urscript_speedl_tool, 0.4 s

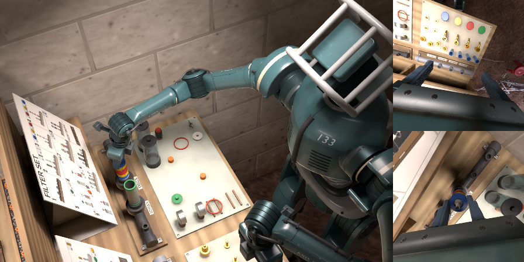R -331 1353 965, -20 98 6, 27 0 96, 39. L 90 1117 491, 0 100 0, 48 0 -88, 110. Base. Camera 1530, -4 78 62, 100 5 0

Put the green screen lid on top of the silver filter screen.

speedl(in_tool([0.000, 0.000, 0.000, 0.00, 0.01, 0.00]), a=5) # right
rq_move(135) # right
speedl(in_tool([0.000, 0.000, 0.000, 0.00, 0.00, 0.00]), a=5) # left
rq_move(0) # left
set_base([0.000, 0.000, 0.000])
